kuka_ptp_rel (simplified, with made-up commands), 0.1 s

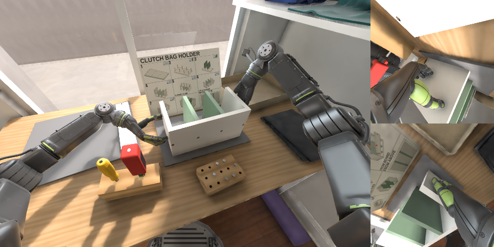R joints 78 30 -55 55 92 -106 98, 569 -163 161, -29 85 -44, 12 -42 -90, 29, tips 56 104 74, 27 143 97, 4 154 102, -17 144 98, -39 122 86. L joints 50 46 -56 84 133 -75 158, 479 97 91, 32 -95 -1, 79 26 55, 80, tips 17 2 125, 20 -91 126, 3 -96 124, -12 -95 121, -28 -96 107. Torso joints 356. Base. Head 0 47. Camera 104 0 524, 68 0 -74, 0 -100 0

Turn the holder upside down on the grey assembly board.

R: PTP_REL {A1 0.74, A2 0.00, A3 -0.04, A4 -2.33, A5 -0.30, A6 -0.72, A7 -1.96}
R: GRIP(16.7)
R: SET_ring({ring_x -0.1, ring_y -0.3, ring_z 1.1})
L: PTP_REL {A1 -0.49, A2 1.56, A3 0.55, A4 0.80, A5 0.22, A6 -0.42, A7 -0.77}
L: GRIP(77.4)
